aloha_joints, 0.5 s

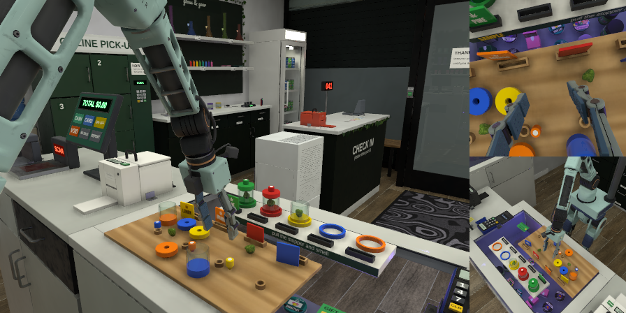R joints -4 28 18 109 -26 30 34, 549 152 64, 29 2 -96, 9 -100 0, 67. Torso joints 432. Base. Camera 53 -353 420, 72 65 -25, 67 -74 -1
[-0.065, 0.495, 0.315, 1.900, -0.446, 0.521, 0.594, 0.49, 0.432, 0.000, 0.000, 0.000]

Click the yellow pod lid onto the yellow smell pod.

[-0.045, 0.491, 0.356, 1.882, -0.433, 0.545, 0.527, 0.49, 0.432, 0.000, 0.000, 0.000]
